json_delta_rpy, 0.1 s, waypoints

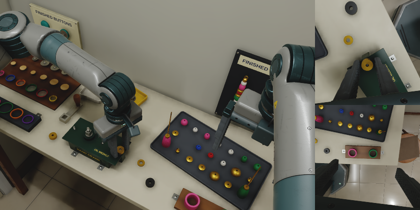R 523 -474 292, 0 0 -100, 0 -100 0, 128. L 496 -144 59, 0 0 -100, -96 27 0, 32. Camera 136 -456 822, 57 32 -76, 55 -83 7

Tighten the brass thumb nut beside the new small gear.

{"right": {"position": {"x": 0.0, "y": -0.1, "z": -0.3}, "rotation": {"roll": 0.0, "pitch": -0.1, "yaw": 0.0}}, "left": {"position": {"x": 0.6, "y": -0.2, "z": 0.7}, "rotation": {"roll": 0.1, "pitch": 0.0, "yaw": 49.0}}}
